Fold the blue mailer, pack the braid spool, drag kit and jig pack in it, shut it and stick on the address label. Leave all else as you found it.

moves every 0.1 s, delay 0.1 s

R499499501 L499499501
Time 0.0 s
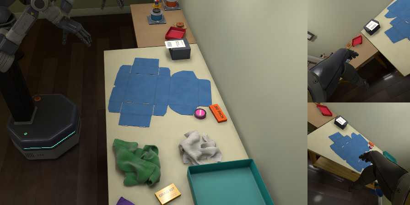C544 R408687544500600500600500505096t515488623i521606624m504606625r487607622l472604602e332684508 L436702666500600500400500495096t515512623i521394624m504394625r487393622l472396602e362702637

B502498499
B507494498
B514487496
L501501499 B521481494
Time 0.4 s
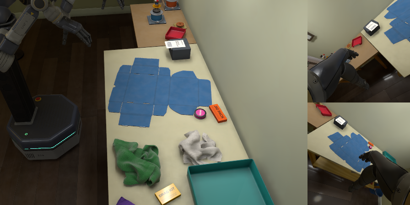C544 R409686543500600500600500505096t515488623i521606624m504606625r487607622l472604602e333684507 L438701664500600500400500495096t515512623i521394624m504394625r487393622l472396602e364702636

B528475493
B533470491
B538465489
B542461488
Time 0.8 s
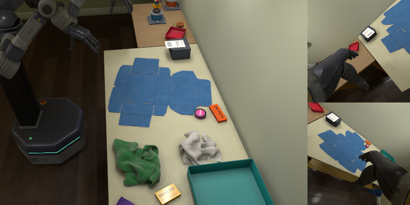C544 R421687529500600500600500502096t515488623i521606624m504606625r487607622l472604602e343684496 L453702649500600500400500498096t515512623i521394624m504394625r487393622l472396602e376702625

B546458488
B548455487
B550454486
B550453486
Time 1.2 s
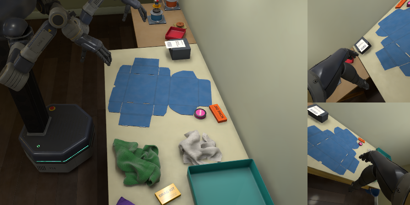C544 R438687505500600500600500499096t515488623i521606624m504606625r487607622l472604602e358684477 L474702625500600500400500502096t515512623i521394624m504394625r487393622l472396602e396702604

B550454486
B548455486
B546457487
B543460488
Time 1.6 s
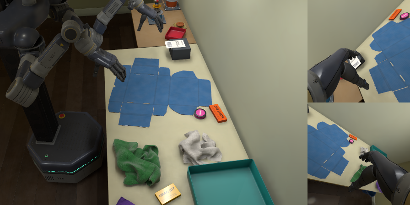C544 R455687480500600500600500494096t515488623i521606624m504606625r487607622l472604602e374684455 L496702597500600500400500506096t515512623i521394624m504394625r487393622l472396602e417702580

B539464489
B534469490
B529474492
B523479494
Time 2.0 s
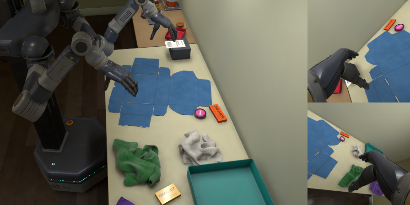C544 R467687460500600500600500491096t515488623i521606624m504606625r487607622l472604602e386684437 L512702576500600500400500509096t515512623i521394624m504394625r487393622l472396602e433702560

B516485496
B509492497
hold
hold
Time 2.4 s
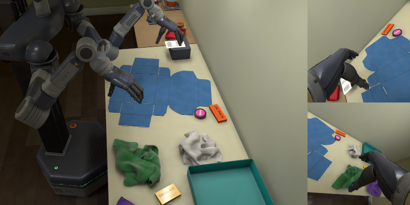C544 R471687452500600500599500490096t515488623i521606624m504606625r487607622l472604602e391684429 L518702568500600501401500510096t515512623i521394624m504394625r487393622l472396602e440702552

hold
hold
hold
hold
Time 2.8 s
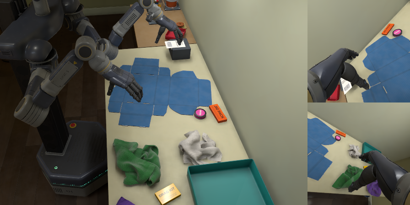C544 R471687453500600500599500490096t515488623i521606624m504606625r487607622l472604602e391684429 L517702569500600500401500510096t515512623i521394624m504394625r487393622l472396602e440702552

hold
hold
hold
R499497501 L499497501
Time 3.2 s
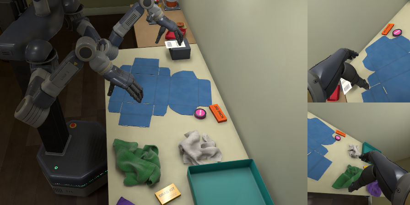C544 R471687453500600500599500490096t515488623i521606624m504606625r487607622l472604602e391684429 L518702569500600500401500510096t515512623i521394624m504394625r487393622l472396602e440702552

R499491501e501492500 L499491501e500492500
R499484501e501485500 L499484501e500484500
R499478501e501480500 L499479501e500480500
R499474501e502477501 L499475501e502477501
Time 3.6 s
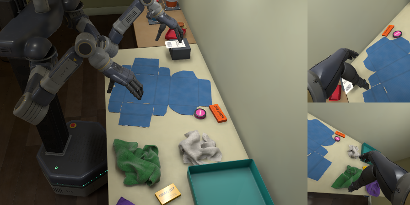C544 R471682453500600500599500490096t515488623i521606624m504606625r487607622l472604602e391681429 L518697569500600500401500510096t515512623i521394624m504394625r487393622l472396602e440698552

R499477502e502480501 L499477501e502480502
R499480502e502482500 L499481502e501482501
R499481501e501482500 L499481502e500481500
R499481501e500482500 L499481501e500481500
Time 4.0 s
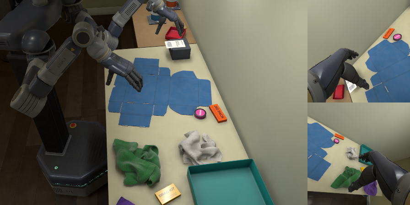C544 R471672453500600500599500490096t515488623i521606624m504606625r487607622l472604602e391671429 L518687569500600500401500510096t515512623i521394624m504394625r487393622l472396602e441689552

R499481501e501482500 L499481501e500481500
R499480501e501481500 L499480501e500481500
R499481502e501482500 L499481501e500482500
R498481502e501482500 L499482501e500482501
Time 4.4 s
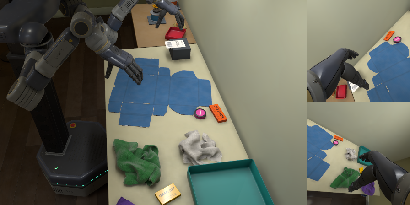C544 R471664453500600500599500490096t515488623i521606624m504606625r487607622l472604602e391663429 L518679569500600500401500510096t515512623i521394624m504394625r487393622l472396602e441680552

R498479501e501480500 L499480501e500480501
R499477501e501478500 L499478502e501478501
R499478501e501479500 L498479502e500479500
R499483502e500482500 L499483502e499482500
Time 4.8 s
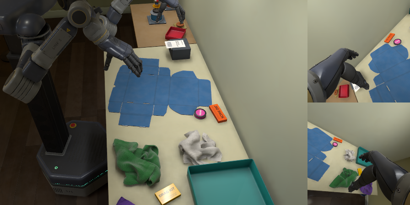C544 R471655453500600500599500490096t515488623i521606624m504606625r487607622l472604602e391654429 L518670569500600500401500510096t515512623i521394624m504394625r487393622l472396602e441671552

R499489502e499488500 L499489501e499487500
R499495501 L499495501
hold
hold
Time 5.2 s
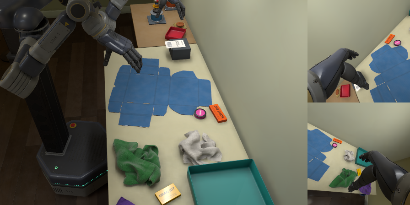C544 R471651453500600500599500490096t515488623i521606624m504606625r487607622l472604602e391649429 L518666569500600500401500510096t515512623i521394624m504394625r487393622l472396602e440666552

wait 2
Lt501500500i500499500
Lt520488503i501493497m500496500r500499500
Lt550458495i502483492m500486497r499491497l499498499
Lt558429477i504469479m500466488r498484494l495492495
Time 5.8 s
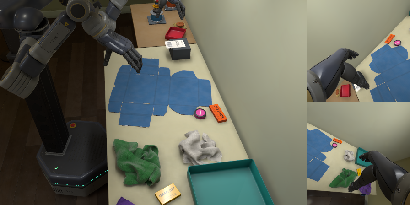C544 R471651453500600500599500490096t515488623i521606624m504606625r487607622l472604602e391649429 L518666569500600500401500510096t520510624i521394624m504393625r487393622l472396602e440666552

Lt534412458i505470478m500466485r496471483l491486489
Lt494422456m500472482l490485486
Lt478452471i502491491m500485487r498485489l493491490
Lt482481490i500498498l497496495
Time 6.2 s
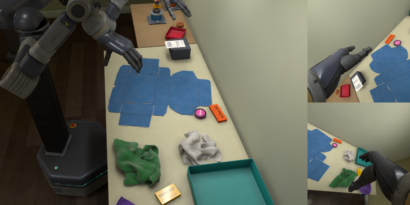C544 R471651453500600500599500490096t515488623i521606624m504606625r487607622l472604602e391649429 L518666569500600500401500510044t577417585i526362603m504355610r484365607l464383593e440666552

Lt493498502i501503502m501509508r499501501
Lt494508511i502513511m501559524r501527515l500509506
Lt488515516i502522516m501602498r504579510l507548514
Lt479519514i502518513m501594454r507597469l515577490
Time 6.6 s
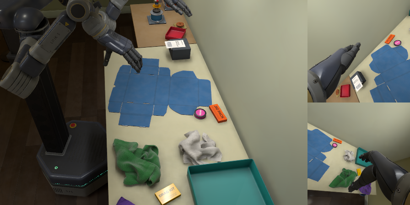C544 R471651453500600500599500490096t515488623i521606624m504606625r487607622l472604602e391649429 L518666569500600500401500510020t557401580i527365606m505367618r483368609l461384593e440666552

Lt479515509i501517509m501551439r506568442l515568456
Lt486510504i500511505r503525450l513530451
Lt495503499l505503472
Lt499502500i500502501m500500496r500500494l500499492
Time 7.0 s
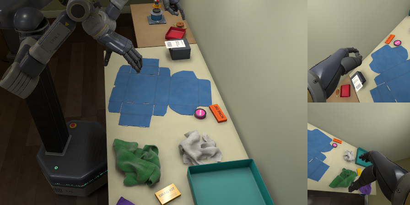C544 R471651453500600500599500490096t515488623i521606624m504606625r487607622l472604602e391649429 L518666569500600500401500510000t534420595i529388620m506460568r490463567l478464564e440666552

Rt501500500i500501500 Lt500501501r500499495l500499497
Rt520512503i501507497m500504500r500501500 Lt500502501
Rt550542495i502517492m500514497r499509497l499502499 Lr500499498l500500499
Rt558571477i504532479m500534488r498516493l495508495
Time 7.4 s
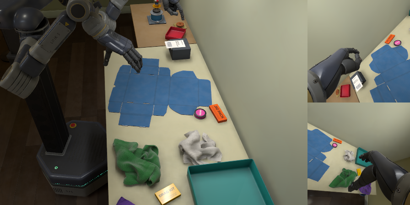C544 R471651453500600500599500490096t520490624i521606624m504607625r487607622l472604602e391649429 L518666569500600500401500510000t533422595i529390621m506460564r490463559l478462555e440666552

Rt534588458i505530478m500534485r496530483l491514489
Rt494578455m501528482r496523485l490515486
Rt478548471m501514487r497519484l493509490
Rt482519489i500502498m500507493l497504495
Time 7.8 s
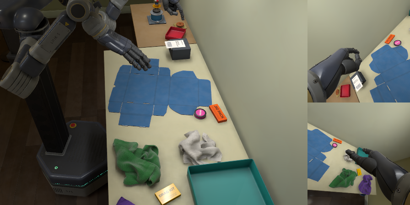C544 R471651453500600500599500490045t576582586i526638603m504645610r484635607l464617593e391649429 L518666569500600500401500510000t533422595i529390621m506460564r490462559l478463554e440666552

Rt493503501i501497502m500491508r500503497
Rt495492510i501487511m500445524r501475517l500491506
Rt489485516i502478516m501400500r505420515l507452514
Rt480480515i502476516m501405451r507398475l515423489
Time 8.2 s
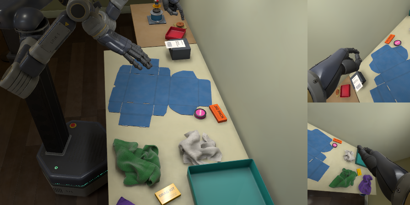C544 R471651453500600500599500490020t557600580i527635605m504634618r483637605l461616593e391649429 L518666569500600500401500510000t533422595i529390621m506460564r490462559l478463554e440666552

Rt480485509i501482510r506427440l515432456
Rt485493503m500488463r503474446l513470451
Rt494497500l504497472
Rt499497500m500501494l501500495
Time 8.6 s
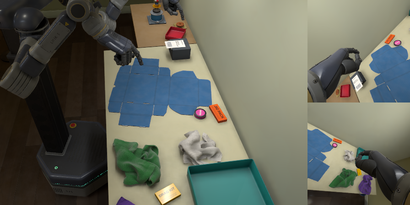C544 R471651453500600500599500490000t534581595i529611621m505539570r490537564l478536563e391649429 L518666569500600500401500510000t533422595i529390621m506460564r490462559l478463554e440666552

Rl500501497
R500501501500499500500r500500499
R504504500500497499500l500500498
R509509498501494499500t499500500l500500499e510514501
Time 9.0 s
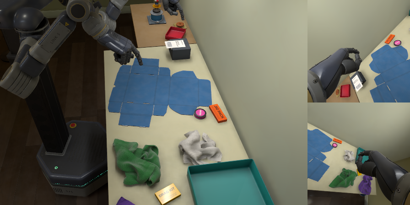C544 R471652453500600500600500490000t533578594i529610621m505540564r490538559l478538555e391649429 L518666569500600500401500510000t533422595i529390621m506460564r490462559l478463554e440666552

R514515497501491499500e514523501
R518522497501488498500e515529503
R522530497501486498500e518536506
R525539499501485498500e519540509
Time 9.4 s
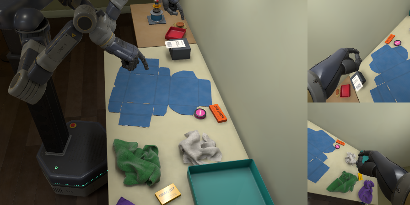C544 R478658451501600502600499503000t532578594i529610621m505540564r490538559l478538554e395658430 L518666569500600500401500510000t533422595i529390621m506460564r490462559l478463554e440666552

R526547502500483498500e520543513
R527554505500482498500e520547518
R526562510500482498500e518547522
R523569515499482499500e515546525
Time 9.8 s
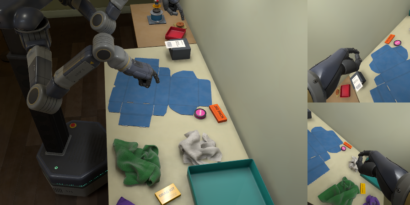C544 R489679452503600504596496528000t532578594i529610621m505540564r490538559l478538554e404677435 L518666569500600500401500510000t533422595i529390621m506460564r490462559l478463554e440666552

R518573520498482499500e512544528
R513574524498482500500e509540529
R507572528498482500500e506536529
R502567529498483500500e503532529
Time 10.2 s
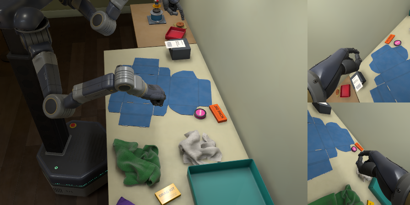C544 R498711459502600503585496553000t532578594i529610621m505540564r490538559l478538554e409696447 L518666569500600500401500510000t533422595i529390621m506460564r490462559l478463554e440666552

R498560528498485500500e501526526
R495550526498488501500e499520522
R494539522498491501500e499515517
R495526515499493500500e499510512
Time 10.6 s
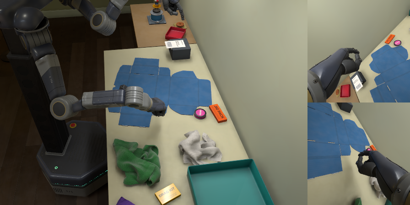C544 R498738471500600501570499571000t532578594i529610621m505540564r490538559l478538554e409708458 L518666569500600500401500510000t533422595i529390621m506460564r490462559l478463554e440666552

R497513509
R498504503500499500500
hold
R499498501
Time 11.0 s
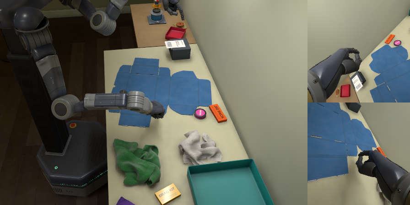C544 R497745475500600500565500576000t532578594i529610621m505540564r490538559l478538554e408711462 L518666569500600500401500510000t533422595i529390621m506460564r490462559l478463554e440666552

hold
hold
L500499503500500499500
L502497505501500498500e504503504
L504495508502500496500e508508509
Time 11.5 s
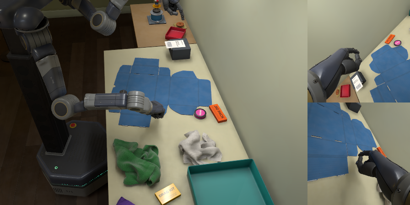C544 R497745475500600500565500576000t532578594i529610621m505540564r490538559l478538554e408711462 L518666569500600500401500510000t533422595i529390621m506460564r490462559l478463554e440666552

L507494510503500494500e511512513
L509493512504500493500e512515516
L510493513505501492500e513516519
L511493513506502492500e514519523
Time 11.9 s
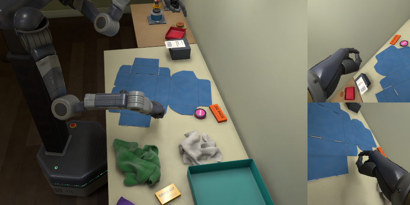C544 R497745475500600501565500576000t532578594i529610621m505540564r490538559l478538554e408711462 L521664573508600505401507510000t533422595i529390621m506460564r490462559l478463554e444671557

L511496512507503491500e515522528
L511500510509504492500e514523531
L509504508510506493500e512525535
L507511505510508494500e510526538
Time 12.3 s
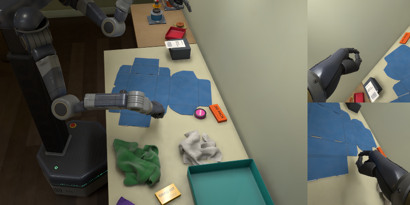C544 R497745475500600501565500576000t532578594i529610621m505540564r490538559l478538554e408711462 L527662578521597516403518516000t533422595i529390621m506460564r490462559l478463554e450680568

L505519501510510497500e506527540
L503529498510511500500e503526541
L501538497510512501500e499527542
L500546497507511502500e494529544
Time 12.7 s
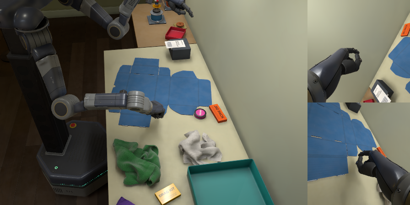C544 R497745475500600501565500576000t532578594i529610621m505540564r490538559l478538554e408711462 L530670578528592528407519533000t533422595i529390621m506460564r490462559l478463554e453691585

L498554497504509503500e489528544
L494561496501509504500e483528542
L487565493498510506500e479526538
L480566490495509508500e477524534
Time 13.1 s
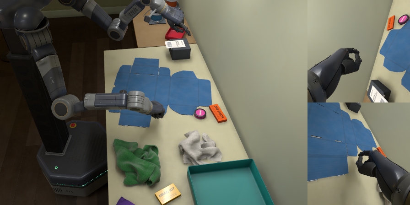C544 R497745475500600501565500576000t532578594i529610621m505540564r490538559l478538554e408711462 L530693576529591531413512548000t533422595i529390621m506460564r490462559l478463554e448704604

L474563488494508510500e476521529
L470559487493507511500e476518524
L468553485491506511500e477515520
L467547485490505511500e478513516
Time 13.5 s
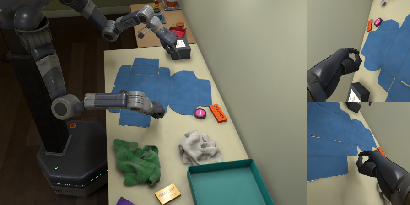C544 R497745475500600501565500576000t532578594i529610621m505540564r490538559l478538554e408711462 L519722571519596520418504558000t533422595i529390621m506460564r490462559l478463554e437713617

L469539485490503510500e480511512
L472530486491502508500e483509508
L476522488493502507500e487506506
L482515491495501505500e491504504
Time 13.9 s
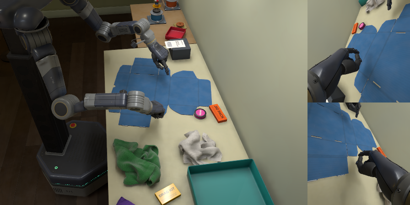C544 R497745475500600500565500576000t532578594i529610621m505540564r490538559l478538554e408711462 L505739563505600506421501562000t533422595i529390621m506460564r490462559l478463554e428719622

L489508495497501503500e495502502
L495503499498500502500e498501501
hold
L499500501500500500500
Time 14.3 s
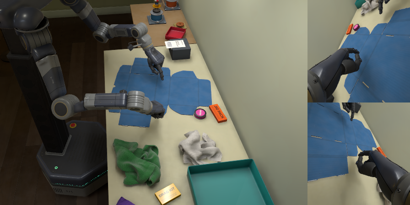C544 R497745475500600500565500576000t532578594i529610621m505540564r490538559l478538554e408711462 L500744560500600500422500563000t533422595i529390621m506460564r490462559l478463554e425720624

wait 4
L499498501
hold
hold
hold
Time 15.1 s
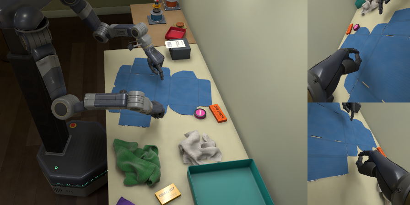C544 R497745475500600500565500576000t532578594i529610621m505540564r490538559l478538554e408711462 L500744560500600500422500563000t533422595i529390621m506460564r490462559l478463554e425720624

R499508501499500500500 L499508501
R499516501 L499517501
R498512502 L499521501
R499503501500500499500 L499520500
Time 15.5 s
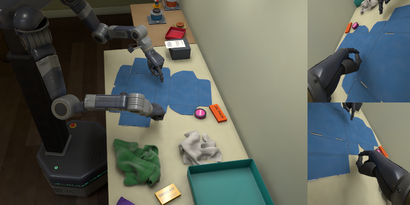C544 R497749475499600500565501576000t532578594i529610621m505540564r490538559l478538554e408712462 L500749560500600500422500563000t533422595i529390621m506460564r490462559l478463554e423721623

L499520501
L498520501
L499519501
L498519501
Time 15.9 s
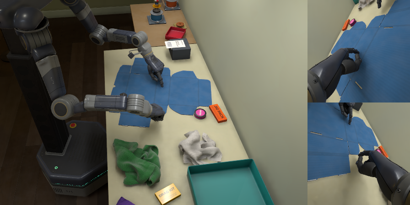C544 R497750476500600500565500576000t532578594i529610621m505540564r490538559l478538554e407712463 L500756560501600499422501563000t533422595i529390621m506460564r490462559l478463554e419723622

L498519501
hold
Li498503501
Li498505502
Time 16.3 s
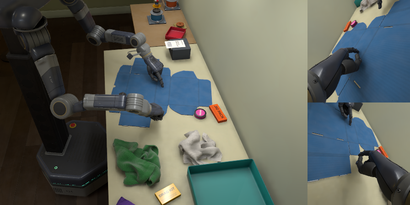C544 R496749476501600500565500576000t532578594i529610621m505540564r490538559l478538554e408712463 L500758561504600496422506562000t533422595i530386619m506460564r490462559l478463554e416724622

hold
hold
R501508501 L500512499i498506502
R502516501 L501510498i497506503
R503518501 Li497506503
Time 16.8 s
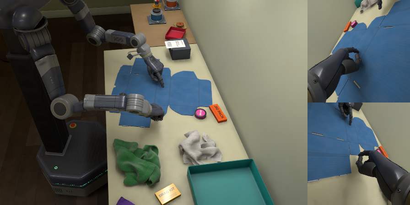C544 R496751476501600500566500576000t532578594i529610621m505540564r490538559l478538554e408712463 L501758560505600495422507563000t533422595i530387620m506460564r490462559l478463554e416724622

R503515501 L500511500505500505500i497506503
R502510504 Li497507503
R502505507 Li498507503
R501502510 L498512501i498507503
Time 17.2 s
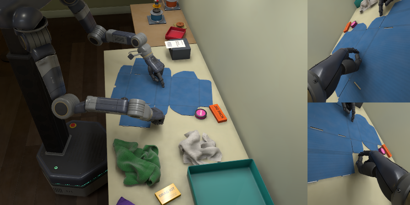C544 R497757477500600500565500576000t532578594i529610621m505540564r490538559l478538554e408714465 L501757560504600495423506563000t533422595i529389621m506460564r490462559l478463554e418724622

R501502510
R501502509
Li498507502
R501501506i504505498
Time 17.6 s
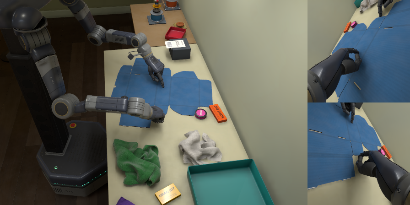C544 R498756479501600500566499575000t532578594i526604623m505540564r490538559l478538554e408714466 L501757559504600496422506563000t533422595i528389621m506460564r490462559l478463554e418724622

R500499505500499501500 Li498507502
R500499505504499497500i505507497 Li498508503
R499499504509499492500i506508497
R498498505513499489500i507511496
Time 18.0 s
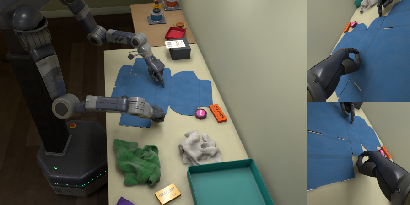C544 R498756480503600503566496575000t532578594i525602624m505540564r490538559l478538554e407715466 L501757559505600495423506563000t533422595i529390621m506460564r490462559l478463554e418724622

R499497507514498488500i507513496
R500498511514498488500i508514495
R501497515513498489500 Li499508503
R502492521i509518493
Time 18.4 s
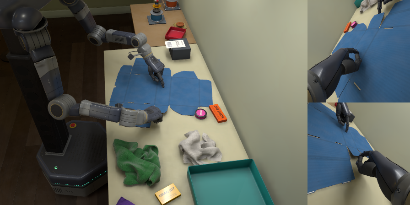C544 R498755481521595522564470571000t532578594i526601624m505540564r490538559l478538554e401719470 L501757559505600496422506563000t533422595i527390621m506460564r490462559l478463554e418724622

R502488528499498501500i509516494
R503486539493498507500i509515493e504498499
R505486543489499511500i501501499 Li502508502
R506489540488500510500i495494503 Li502508502
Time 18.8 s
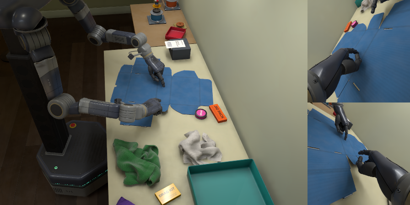C544 R499749492522594525562467571000t532578594i535618618m505540564r490538559l478538554e401720472 L502757560505600496422506562000t533422595i527389621m506460564r490462559l478463554e417724622

R505499539489500509500i494492504 Li502509503
R504509533490500509500i496493503 Li502509503
R503517527491500508500
R502520518494500505500 Li502509503
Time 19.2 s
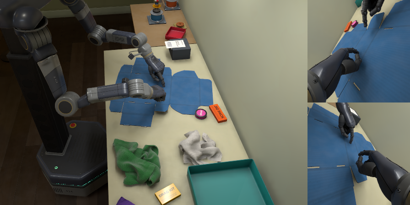C544 R501748508507599508565489575000t532578594i529611621m505540564r490538559l478538554e409717472 L502757560505600496422506562000t533422595i528389621m506460564r490462559l478463554e418724622

R501515509497500502500 L495510499i502509503
R500496499498500501500 L494498499
R498476491498500502500 L491485499505502505500i502510503
R495462481 L477481502504505503500
